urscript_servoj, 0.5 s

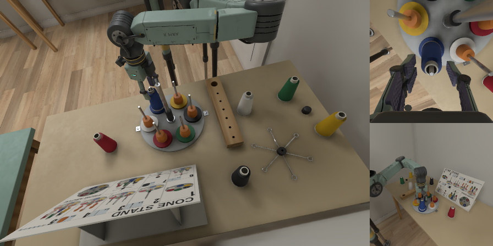R joints -28 102 76 130 72 93 16, 497 -221 133, 0 0 -100, 87 -50 0, 56. Torso joints 599. Base. Camera 973 -106 646, -50 -2 -87, 18 97 -13
servoj([-0.4939, 1.7783, 1.3232, 2.2719, 1.2526, 1.6179, 0.2809])
rq_move(136)
set_torso([0.599])
set_base([0.000, 0.000, 0.0000])

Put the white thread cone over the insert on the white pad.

servoj([-0.6806, 1.8154, 1.1171, 2.2771, 1.0839, 1.7379, 0.3976])
